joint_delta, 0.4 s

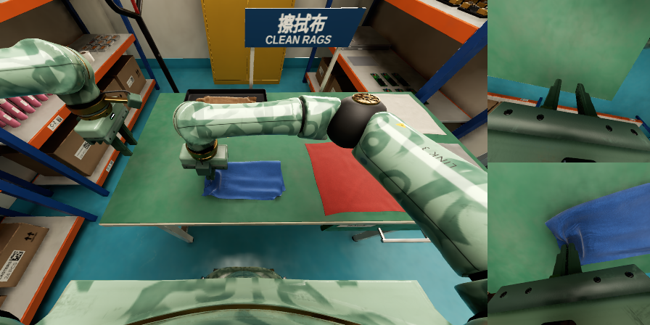R joints 92 -3 -93 89 112 -104 125, 418 99 838, 0 4 -100, 0 -100 -4, 2. L joints 127 62 -121 113 125 -93 -14, 468 320 911, 0 0 -100, -100 -2 0, 29. Torso joints 242. Base. Head 0 56. Camera 179 0 1263, 56 0 -83, 0 -100 0

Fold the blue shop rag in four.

R509425469405541461502498 B500500500
